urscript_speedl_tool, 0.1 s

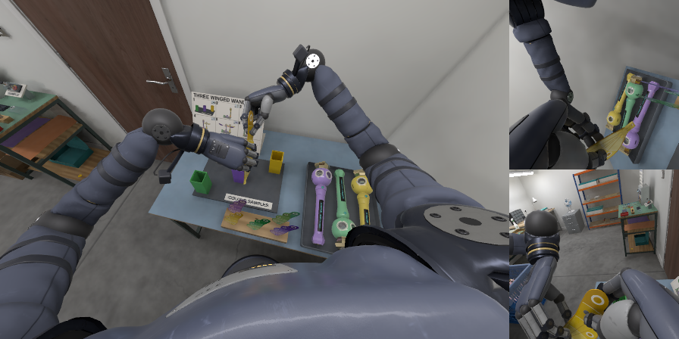R -9 337 348, -26 64 -72, -94 2 35, 0, tips 15 43 124, 23 53 125, 5 52 125, -10 43 56, -22 42 51. L -26 396 278, 39 82 43, -85 13 52, 8, tips 15 -35 125, 21 -58 126, 4 -59 125, -12 -59 122, -28 -61 109. Base. Head -16 57. Camera 811, 0 84 54, 100 0 0

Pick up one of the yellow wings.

speedl(in_tool([0.000, 0.000, 0.000, 0.00, 0.00, 0.00]), a=5) # right
rq_move(255) # right
set_thumb([0.000, 0.000, 0.000]) # right
set_index([0.000, 0.000, 0.000]) # right
set_middle([0.000, 0.000, 0.000]) # right
set_ring([0.000, 0.000, 0.000]) # right
set_little([0.000, 0.000, 0.000]) # right
speedl(in_tool([0.000, 0.003, 0.039, 0.00, 0.00, 0.00]), a=5) # left
rq_move(255) # left
set_thumb([0.000, -0.016, 0.000]) # left
set_index([0.000, 0.019, 0.001]) # left
set_middle([0.000, 0.016, 0.000]) # left
set_ring([0.000, 0.016, 0.000]) # left
set_little([0.000, 0.016, 0.000]) # left
set_base([0.000, 0.000, 0.00])
set_head([0.00, 0.00])
